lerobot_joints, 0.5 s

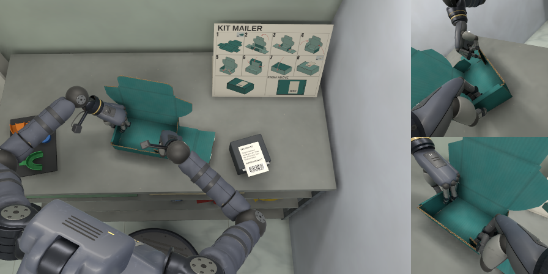R joints 38 22 -60 105 33 -73 59, 467 33 52, -23 29 -93, 96 24 -17, 0, tips 21 44 80, 17 49 125, 6 44 74, -10 40 66, -22 39 60. L joints 39 45 -46 86 89 -70 -63, 514 207 39, 2 -2 -100, -10 99 -2, 3, tips 15 -33 124, 23 -51 124, 6 -52 124, -10 -43 56, -22 -41 51. Torso joints 774. Base. Camera 80 -228 1314, 35 9 -93, 26 -96 1
{"right_j1.pos": 38.3, "right_j2.pos": 21.6, "right_j3.pos": -60.4, "right_j4.pos": 104.6, "right_j5.pos": 33.5, "right_j6.pos": -72.8, "right_j7.pos": 58.8, "right_grip.pos": 0, "right_thumb_x.pos": 21.1, "right_thumb_y.pos": 43.9, "right_thumb_z.pos": 80.3, "right_index_x.pos": 17.4, "right_index_y.pos": 48.9, "right_index_z.pos": 124.9, "right_middle_x.pos": 6.0, "right_middle_y.pos": 43.6, "right_middle_z.pos": 74.4, "right_ring_x.pos": -9.9, "right_ring_y.pos": 40.1, "right_ring_z.pos": 66.0, "right_little_x.pos": -22.4, "right_little_y.pos": 38.7, "right_little_z.pos": 59.5, "left_j1.pos": 38.9, "left_j2.pos": 44.6, "left_j3.pos": -46.3, "left_j4.pos": 86.0, "left_j5.pos": 89.2, "left_j6.pos": -69.6, "left_j7.pos": -62.8, "left_grip.pos": 3, "left_thumb_x.pos": 14.9, "left_thumb_y.pos": -33.4, "left_thumb_z.pos": 123.8, "left_index_x.pos": 23.4, "left_index_y.pos": -50.9, "left_index_z.pos": 124.0, "left_middle_x.pos": 5.6, "left_middle_y.pos": -51.5, "left_middle_z.pos": 123.8, "left_ring_x.pos": -10.2, "left_ring_y.pos": -43.4, "left_ring_z.pos": 55.6, "left_little_x.pos": -22.4, "left_little_y.pos": -41.5, "left_little_z.pos": 50.7, "t1.pos": 773.7, "forward.pos": 0.0, "left.pos": 0.0, "turn_left.pos": 0.0}

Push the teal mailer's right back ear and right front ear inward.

{"right_j1.pos": 34.1, "right_j2.pos": 28.5, "right_j3.pos": -58.6, "right_j4.pos": 107.1, "right_j5.pos": 25.0, "right_j6.pos": -59.1, "right_j7.pos": 56.5, "right_grip.pos": 0, "right_thumb_x.pos": 21.4, "right_thumb_y.pos": 44.1, "right_thumb_z.pos": 81.1, "right_index_x.pos": 16.5, "right_index_y.pos": 46.8, "right_index_z.pos": 124.6, "right_middle_x.pos": 6.0, "right_middle_y.pos": 44.0, "right_middle_z.pos": 73.9, "right_ring_x.pos": -10.0, "right_ring_y.pos": 40.2, "right_ring_z.pos": 65.7, "right_little_x.pos": -22.7, "right_little_y.pos": 38.6, "right_little_z.pos": 59.5, "left_j1.pos": 38.4, "left_j2.pos": 43.8, "left_j3.pos": -46.7, "left_j4.pos": 84.1, "left_j5.pos": 89.4, "left_j6.pos": -69.3, "left_j7.pos": -64.0, "left_grip.pos": 0, "left_thumb_x.pos": 19.8, "left_thumb_y.pos": -71.5, "left_thumb_z.pos": 104.8, "left_index_x.pos": 19.7, "left_index_y.pos": -35.5, "left_index_z.pos": 115.9, "left_middle_x.pos": 4.7, "left_middle_y.pos": -35.1, "left_middle_z.pos": 114.1, "left_ring_x.pos": -10.2, "left_ring_y.pos": -42.9, "left_ring_z.pos": 55.7, "left_little_x.pos": -22.0, "left_little_y.pos": -41.5, "left_little_z.pos": 50.7, "t1.pos": 773.0, "forward.pos": 0.0, "left.pos": 0.0, "turn_left.pos": 0.0}
